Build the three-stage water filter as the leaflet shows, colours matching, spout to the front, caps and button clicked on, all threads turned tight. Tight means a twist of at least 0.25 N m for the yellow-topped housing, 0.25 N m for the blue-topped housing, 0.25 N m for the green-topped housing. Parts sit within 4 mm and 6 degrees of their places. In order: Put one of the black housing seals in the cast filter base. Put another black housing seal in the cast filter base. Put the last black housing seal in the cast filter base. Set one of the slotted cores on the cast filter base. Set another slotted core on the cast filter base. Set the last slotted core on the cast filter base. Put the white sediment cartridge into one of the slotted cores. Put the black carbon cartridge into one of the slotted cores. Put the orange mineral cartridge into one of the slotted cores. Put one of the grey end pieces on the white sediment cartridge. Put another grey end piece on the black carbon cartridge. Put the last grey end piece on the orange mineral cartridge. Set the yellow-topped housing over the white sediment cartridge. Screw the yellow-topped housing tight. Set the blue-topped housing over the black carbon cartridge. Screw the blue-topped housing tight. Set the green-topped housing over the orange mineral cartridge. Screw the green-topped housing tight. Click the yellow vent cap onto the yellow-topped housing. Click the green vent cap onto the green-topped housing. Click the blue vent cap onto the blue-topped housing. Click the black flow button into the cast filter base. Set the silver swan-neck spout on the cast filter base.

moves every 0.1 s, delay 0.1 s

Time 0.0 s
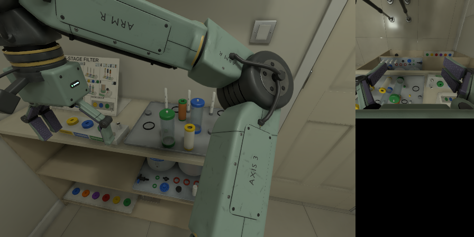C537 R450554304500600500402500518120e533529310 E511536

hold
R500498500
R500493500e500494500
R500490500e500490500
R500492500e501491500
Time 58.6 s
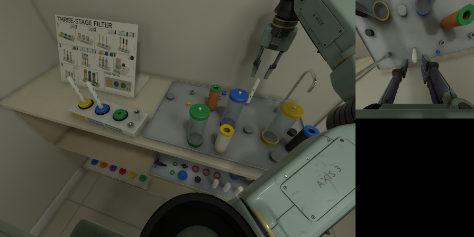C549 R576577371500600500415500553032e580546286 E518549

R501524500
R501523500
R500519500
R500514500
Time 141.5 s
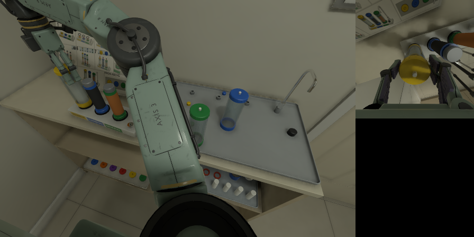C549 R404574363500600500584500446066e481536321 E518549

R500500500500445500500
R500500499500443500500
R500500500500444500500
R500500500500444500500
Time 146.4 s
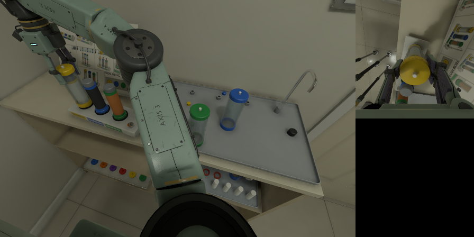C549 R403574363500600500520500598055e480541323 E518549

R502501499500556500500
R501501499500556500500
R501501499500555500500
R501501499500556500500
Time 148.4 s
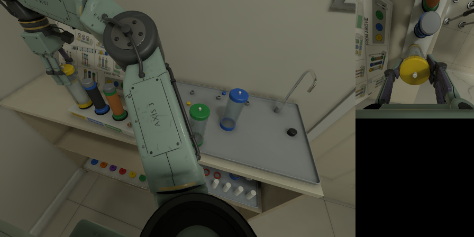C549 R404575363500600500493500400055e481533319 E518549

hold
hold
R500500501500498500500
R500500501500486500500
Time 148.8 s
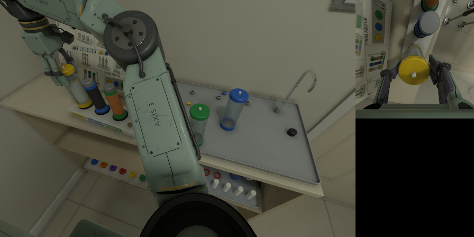C549 R404575362500600500493500400066e481533319 E518549

R500501500500472500500
R500501500500458500500
R500500500500450500500
R500500500500445500500
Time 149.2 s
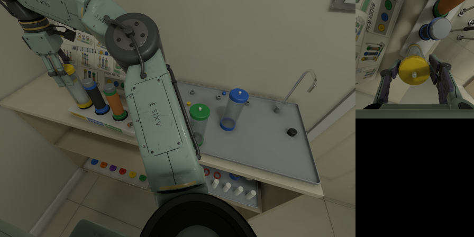C549 R404575363500600500527500404066e481534320 E518549

R500500500500445500500
R500500500500443500500
R500500500500443500500
R500500500500445500500
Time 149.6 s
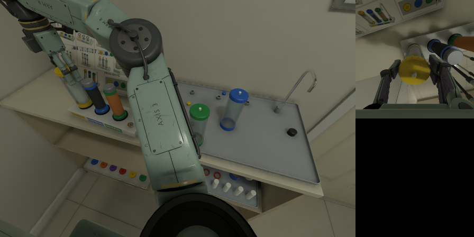C549 R404575363500600500588500452066e481536321 E518549

R500500500500445500500
R500500500500445500500
R500500500500444500500
R500501500500444500500
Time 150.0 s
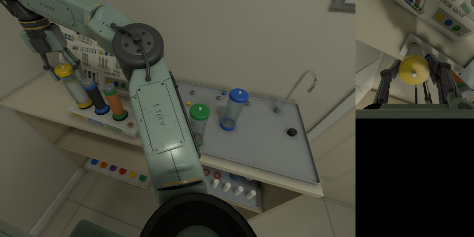C549 R404575363500600500596500528066e481539323 E518549

R499500500500443500500
R500500500500443500500
R500500500500443500500
R500501500500444500500
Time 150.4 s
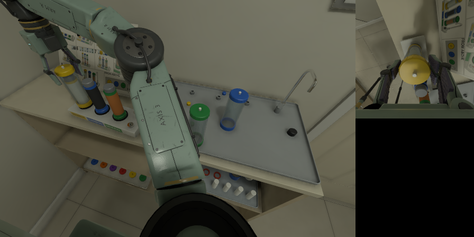C549 R404575363500600500547500588066e481541323 E518549

R500500500500445500500
R500499500500444500500
R500500500500444500500
R500500500500443500500
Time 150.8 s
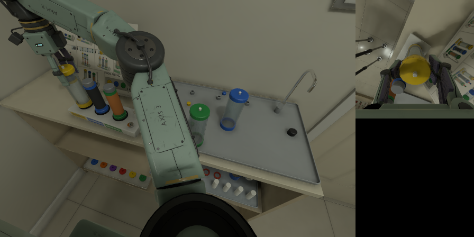C549 R404575363500600500471500596066e480542324 E518549

R500501500500443500500
R500500500500444500500
R500500500500444500500
R500500500500445500500
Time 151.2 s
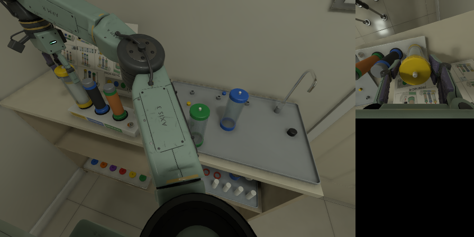C549 R404575363500600500411500546066e480544325 E518549

R500500500500443500500
R500500500500443500500
R500500500500444500500
R500500500500453500500
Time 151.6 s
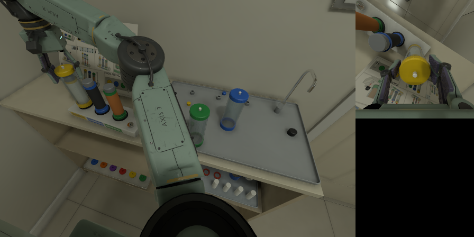C549 R404575363500600500405500469066e480545325 E518549

R500500500500462500500
R500500500500478500500
hold
hold
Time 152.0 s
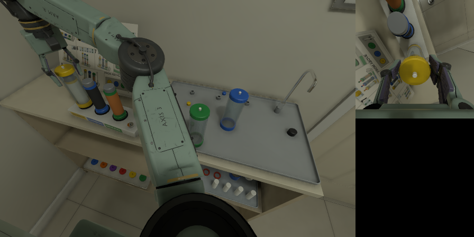C549 R404575363500600500434500425066e479546325 E518549

R500500500501500500481
hold
hold
hold
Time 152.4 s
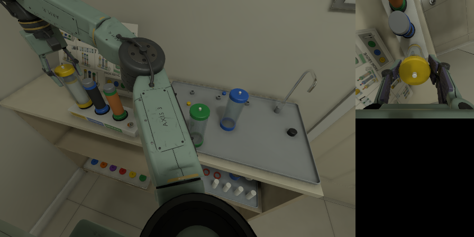C549 R404575363500600501435500424060e480546325 E518549

hold
hold
hold
hold
R500500500499512500500
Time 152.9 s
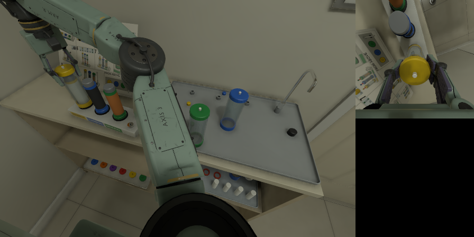C549 R404575363500600501435501424055e480546325 E518549

R500500500499525500500
R500500500500538500500
R500500500500545500500
R500500500500551500500
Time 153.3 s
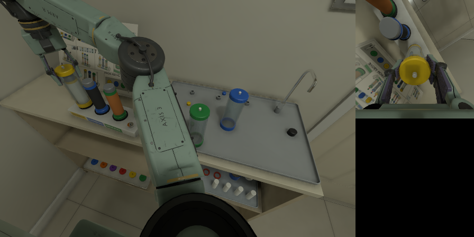C549 R404575363500600500420501440055e480545325 E518549

R500500500500554500500
R500500500500556500500
R500500500500556500500
R500500500500557500500
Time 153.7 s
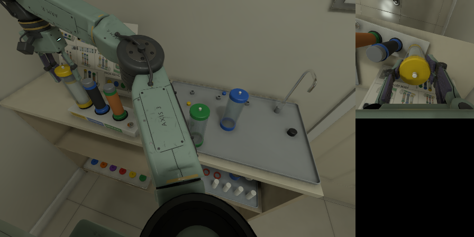C549 R404575362500600500402500518055e480544325 E518549

R501500500500556500500
R501500500500557500500
R501500500500556500500
R501500500500556500500
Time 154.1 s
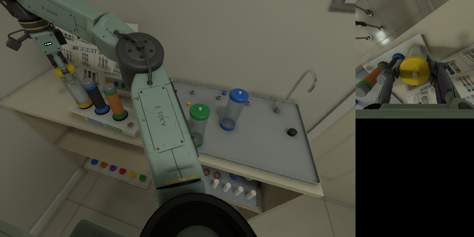C549 R404575363500600500443500582055e480543324 E518549

R501500500500555500500
R501500500500556500500
R501500500500557500500
R501500499500557500500
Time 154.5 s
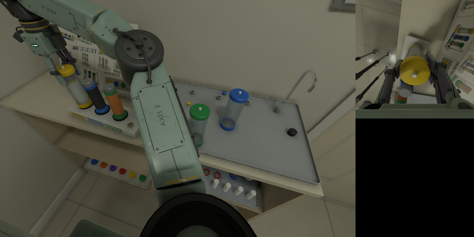C549 R403575363500600500518500598055e480541324 E518549

R501500499500557500500
R501500499500555499500
R501500499500555499500
R501500499500556499500
